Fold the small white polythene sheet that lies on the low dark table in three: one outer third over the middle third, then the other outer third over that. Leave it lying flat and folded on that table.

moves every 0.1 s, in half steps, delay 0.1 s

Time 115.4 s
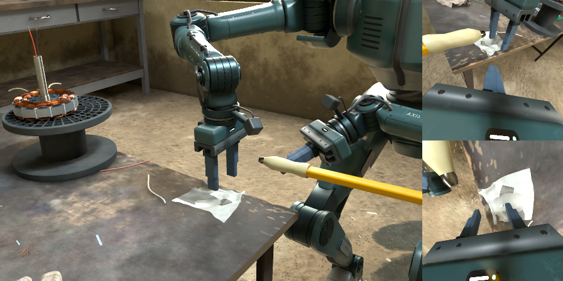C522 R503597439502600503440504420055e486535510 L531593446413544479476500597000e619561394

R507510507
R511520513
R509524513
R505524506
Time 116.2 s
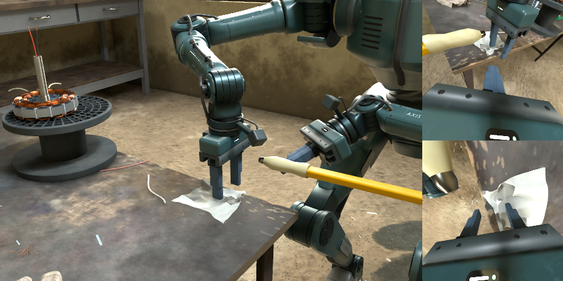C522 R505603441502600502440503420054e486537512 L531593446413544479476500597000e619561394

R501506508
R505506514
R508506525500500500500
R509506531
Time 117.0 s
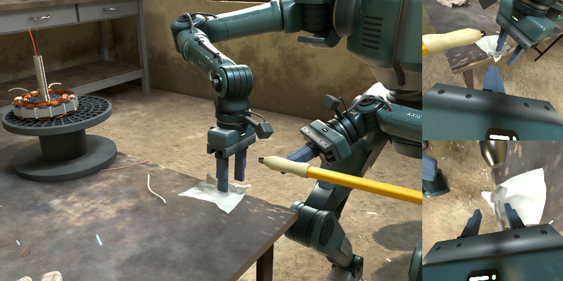C522 R508604448496600494441493420052e486537520 L531593446413544479477500597000e619561394

R501520506457500533500
R498520500451500536492
R495518494449500538500
R495516494451500538491
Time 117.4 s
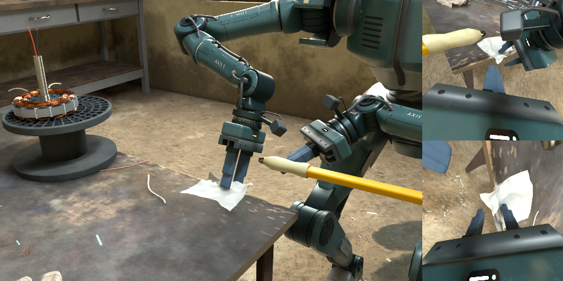C522 R507606448471587461448452430039e487540532 L531593446413544479477500597000e619561394

R495512492455500532500
R498510496464500525492
R498506496479500516500
R498508498494500505495
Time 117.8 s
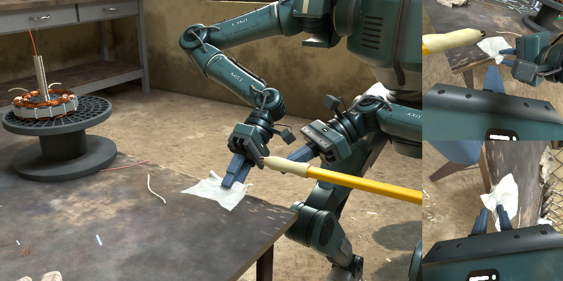C522 R506606446453562437463421451024e490546538 L531593446413544479476500597000e619561394

R498504498506500495500e495490492
R498506500519500486496
R498504500532500479500
R498506500543500469496
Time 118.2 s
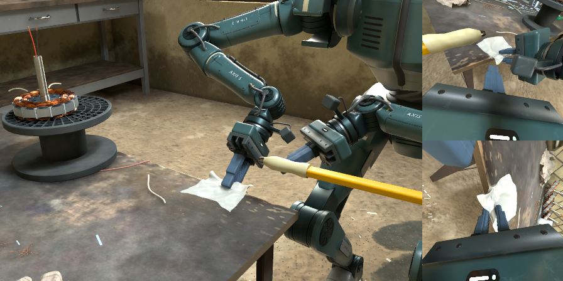C522 R506605446457570443458429444016e489544536 L531593446413544479476500597000e619561394

R498504500551500464500
R498506502553500460500
R500504502539500471500
hold
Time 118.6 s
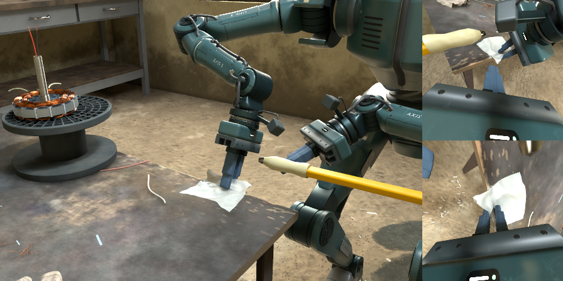C522 R505604446476591467445459427012e487539530 L531593446413544479476500597000e619561394

hold
R500506502502500498500
hold
R500506502504500498500
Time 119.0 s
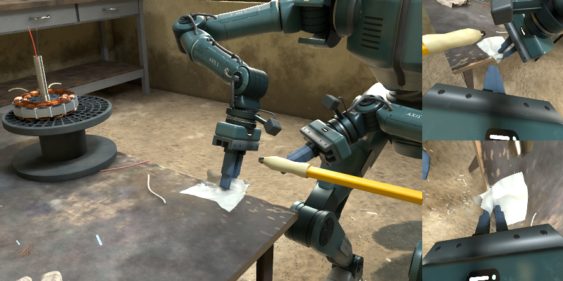C522 R505604446478593470444463425012e486538529 L531593446413544479476500597000e619561394

R500506502517500489500
R500506500532502477500
R500504500534502475500
R500506500530502478496
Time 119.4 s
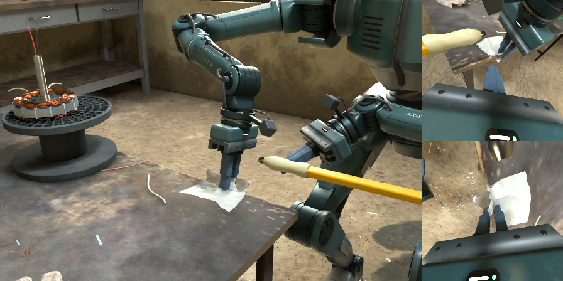C522 R505604446488598484441480422012e486538525 L531593446413544479476500597000e619561394

R498506500521502484500e499494468
R496506498513504489500
R496506498515508489500
R496504496521514484500
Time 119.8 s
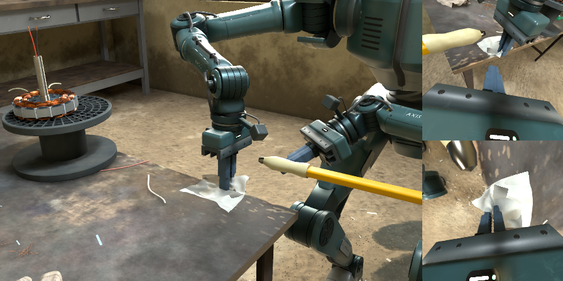C522 R505604445499600497438497422006e486536518 L531593446413544479476500597000e619561394

R497502490528528474500
R496502482533546465500
R494502475532562458500 L492500497500498504500
R494502471526574456500 L484500495498496506500
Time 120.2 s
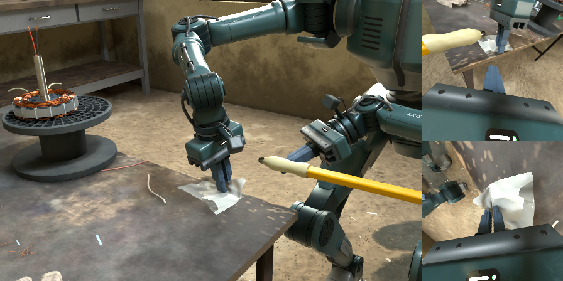C522 R504603442522596515423527442006e487538509 L531593446413544479476500597000e619561394

R495502467520582453500 L472500494497492510500
R495504465512586453500e506526504 L463500491495488516500
R497504470504588456500e499524534 L459500491495486518500
R494506473497586460495e497526558 L461500491495484516500
